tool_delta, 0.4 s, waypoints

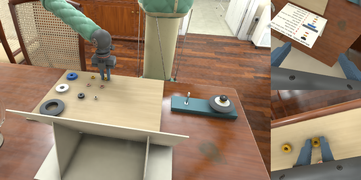R -146 557 770, 0 100 0, 98 0 -17, 20. L 232 66 465, -35 90 -27, 94 33 -12, 110. Camera 578, 1 64 77, 100 -1 0

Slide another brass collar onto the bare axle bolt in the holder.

R496513479500500500493 L500500500
